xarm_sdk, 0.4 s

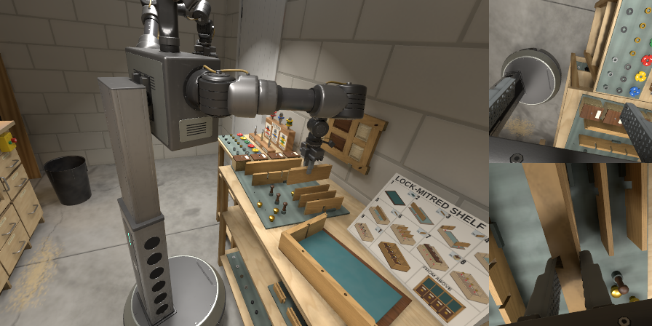R 541 -306 1033, 0 0 -100, -32 -95 0, 21. L 423 402 1372, 0 0 -100, 94 -33 0, 110. Base. Camera -287 -786 1519, 59 66 -47, 77 -64 8
right.set_servo_cartesian([541.1, -305.6, 1032.6, 180.0, -0.2, -18.7])
right.set_gripper_position(159)
left.set_servo_cartesian([422.7, 401.8, 1372.2, -179.8, 0.1, 70.6])
left.set_gripper_position(850)
base.move(0.0, 0.0, 0.0)

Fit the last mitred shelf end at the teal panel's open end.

right.set_servo_cartesian([473.6, -395.1, 1037.9, 179.9, -0.1, -16.6])
right.set_gripper_position(0)
left.set_servo_cartesian([422.5, 402.6, 1372.0, -179.8, 0.1, 70.6])
